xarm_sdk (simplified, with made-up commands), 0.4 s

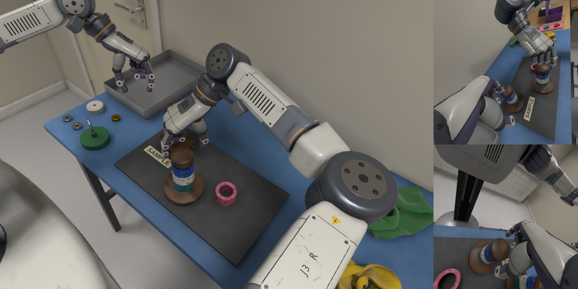R 419 89 181, -1 -2 -100, -86 50 0, 50, tips 15 2 124, 16 91 126, 6 44 73, -10 39 63, -22 39 58. L 460 294 233, -17 -17 -97, -71 70 0, 30, tips 15 -16 124, 15 -78 125, 6 -44 74, -10 -40 66, -21 -39 59. Camera 119 -219 675, 54 39 -74, 63 -78 5
right.set_servo_cartesian([419.5, 89.1, 181.2, -179.9, -1.5, -120.3])
right.set_gripper_position(446)
right.move_thumb(14.8, 2.0, 123.9)
right.move_index(16.0, 90.9, 125.6)
right.move_middle(6.3, 43.9, 72.9)
right.move_ring(-10.1, 39.5, 62.6)
right.move_little(-21.5, 39.2, 58.0)
left.set_servo_cartesian([459.9, 294.4, 232.7, -179.8, -14.0, -134.8])
left.set_gripper_position(263)
left.move_thumb(15.1, -15.9, 124.0)
left.move_index(14.9, -77.6, 125.3)
left.move_middle(6.0, -43.5, 74.4)
left.move_ring(-9.8, -40.0, 65.8)
left.move_little(-21.2, -39.1, 59.1)

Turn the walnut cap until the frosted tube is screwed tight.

right.set_servo_cartesian([437.1, 80.0, 180.1, -180.0, -0.4, -120.3])
right.set_gripper_position(435)
right.move_thumb(14.9, 2.0, 123.9)
right.move_index(15.1, 90.4, 125.8)
right.move_middle(6.3, 44.1, 73.5)
right.move_ring(-10.2, 40.1, 65.4)
right.move_little(-21.1, 39.6, 58.4)
left.set_servo_cartesian([460.2, 294.4, 232.4, -179.8, -14.0, -134.8])
left.set_gripper_position(266)
left.move_thumb(15.2, -16.0, 124.1)
left.move_index(14.9, -78.2, 125.3)
left.move_middle(5.9, -43.9, 74.4)
left.move_ring(-9.9, -40.0, 65.8)
left.move_little(-20.7, -38.9, 59.3)
